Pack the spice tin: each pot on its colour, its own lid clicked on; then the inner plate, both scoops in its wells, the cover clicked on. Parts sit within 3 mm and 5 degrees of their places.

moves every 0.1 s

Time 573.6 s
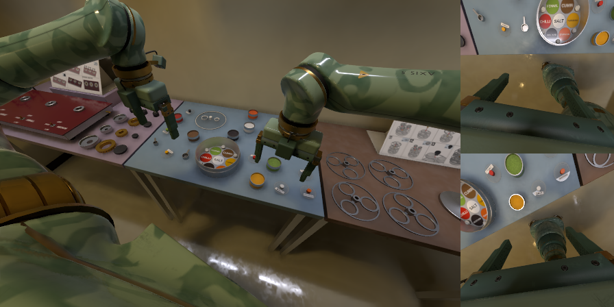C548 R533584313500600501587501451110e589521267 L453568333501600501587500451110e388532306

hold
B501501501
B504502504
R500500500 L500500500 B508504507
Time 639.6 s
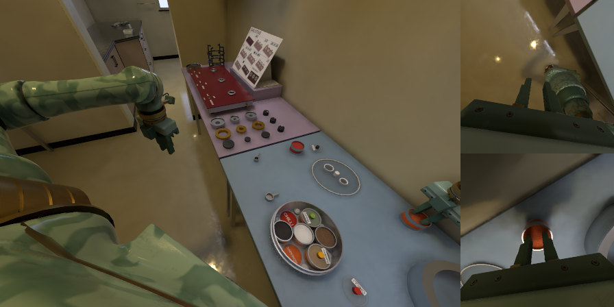C548 R656630299500600500510500400021e620553241 L449597341500600500587500451024e386540305

hold
hold
hold
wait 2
R499492499
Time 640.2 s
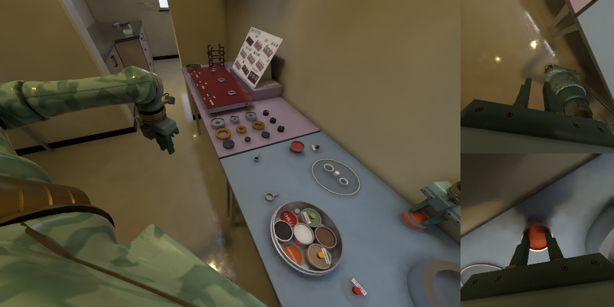C548 R656630299500600500510500400032e620553241 L449597341500600500587500451024e386540305

R497483499
R491473497
R483468495
R472468493
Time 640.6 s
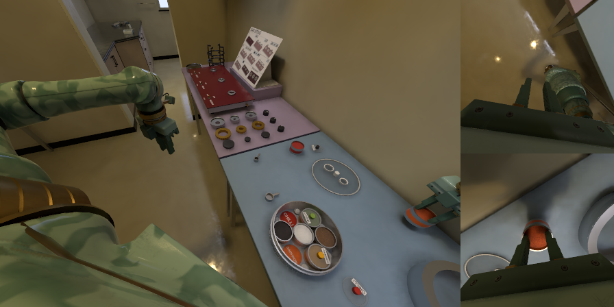C548 R653622299500600500510500400032e624545235 L449597341500600500587500451024e386540305

R462472491
R455479489500500500500
R452485488
R450491488
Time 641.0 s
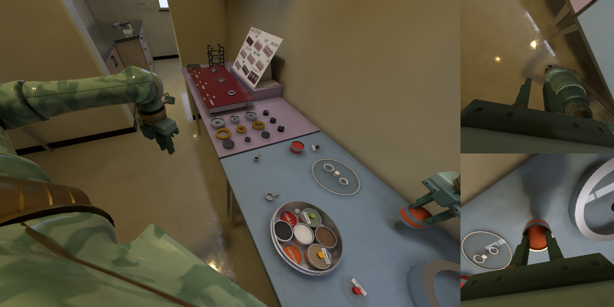C548 R637612295501600500510500400031e629537224 L449597341500600500587500451024e386540305

R449495488
R448497488
R448498488
R449499488
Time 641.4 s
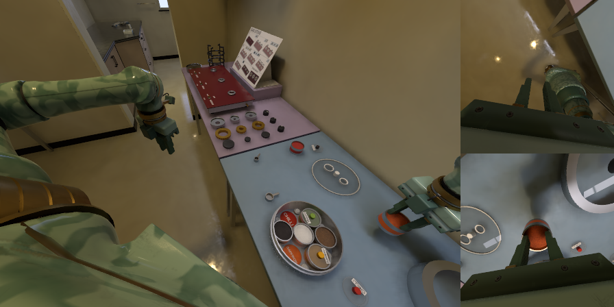C548 R613610289501600500510500400031e630536221 L449597341500600500587500451024e386540305

R449499488
R449500488
R449500488
R449499488
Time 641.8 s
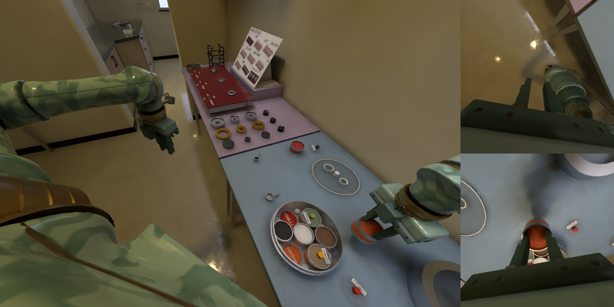C548 R592610284500600500510500400031e629536224 L449597341500600500587500451024e386540305

R450499488
R450499488
R450500489500500500500
R449500489
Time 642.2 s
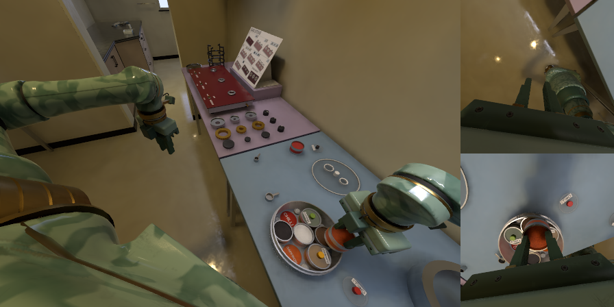C548 R571610280500600500510500400031e625538234 L449597341500600500587500451024e386540305

R450500488
R455502489
R462503491
R475504494
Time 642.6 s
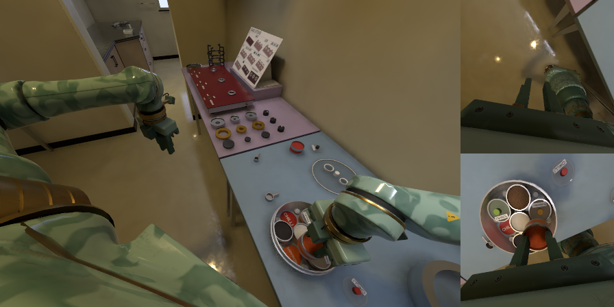C548 R552611275501600500510500400031e617540247 L449597341500600500587500451024e386540305

R486505496
R495505498
hold
R500501500
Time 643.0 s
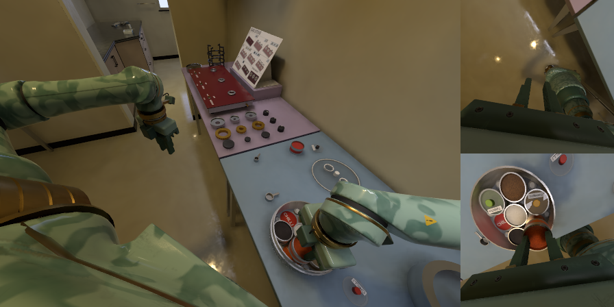C548 R548613274500600500510500400031e615542250 L449597341500600500587500451024e386540305

hold
hold
hold
R499501501
R499503501
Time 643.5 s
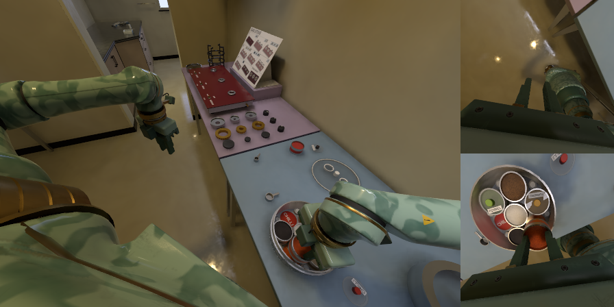C548 R548614275500600500510500400031e614543250 L449597341500600500587500451024e386540305

R499509501
R499516500
R499521500
R500522500
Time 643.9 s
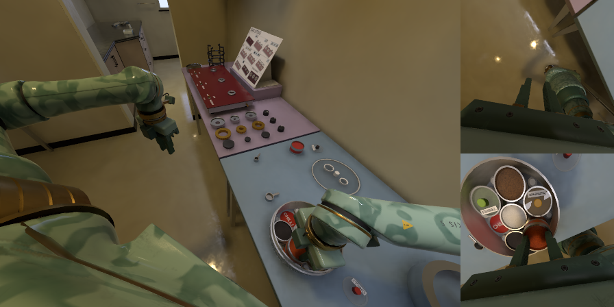C548 R548621275500600500510500400031e613547251 L449597341500600500587500451024e386540305

R500520499
R500517498
R499513499
R499510499
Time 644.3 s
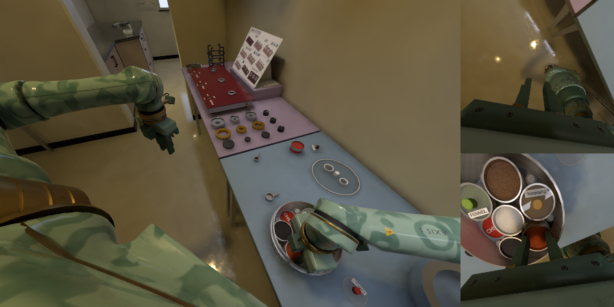C548 R548628274500600500510500400031e613551251 L449597341500600500587500451024e386540305

R500506500
R500503500
R500501500
hold
R500499500500500500492
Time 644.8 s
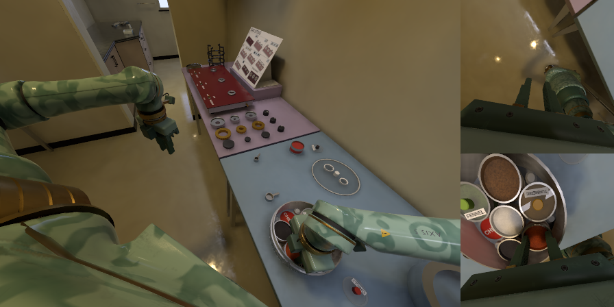C548 R548630275500600500510500400031e612553251 L449597341500600500587500451024e386540305

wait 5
R500500499
hold
hold
hold
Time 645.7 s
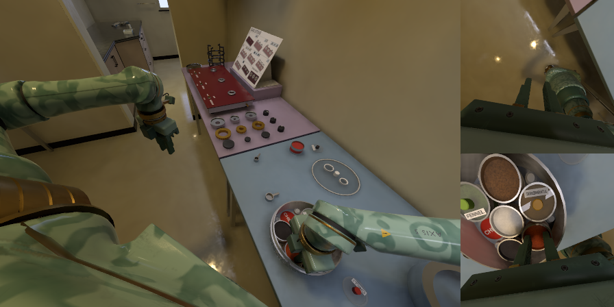C548 R548630274500600500510500400023e612553251 L449597341500600500587500451024e386540305

R500488500
R500476500
R500465500
R500463499
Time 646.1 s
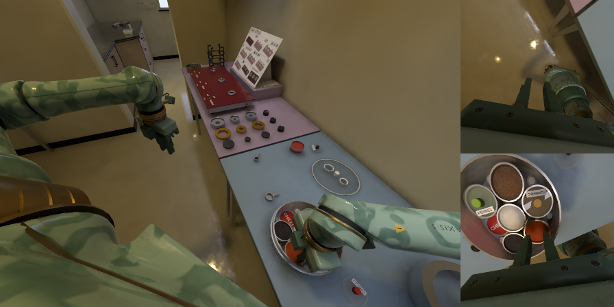C548 R548621275500600500510500400023e613547251 L449597341500600500587500451024e386540305

R500475499
R500491499
hold
hold
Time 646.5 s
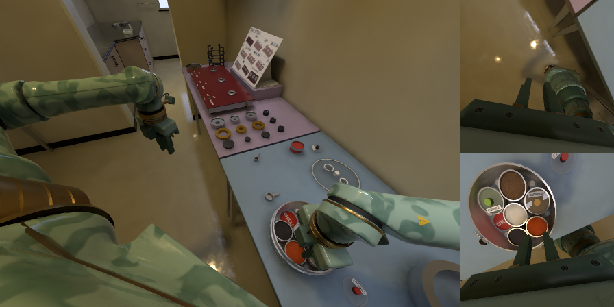C548 R548614274500600500510500400023e614543250 L449597341500600500587500451024e386540305

hold
B500502496
B500506487
B501510477
B501514468
